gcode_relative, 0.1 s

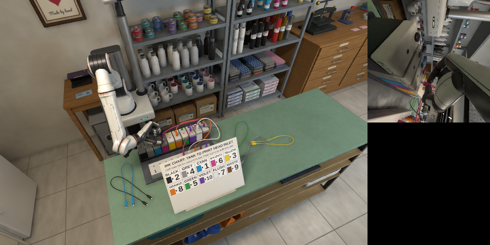R 440 185 989, 20 83 -52, -96 26 5, 0, tips 24 52 154, 26 79 156, 10 64 89, -15 61 79, -31 59 72. Base. Camera 1254 70 1960, -66 20 -73, 36 93 -7

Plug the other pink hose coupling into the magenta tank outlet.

G91 G1 X-0.7 Y0.3 Z-1.6
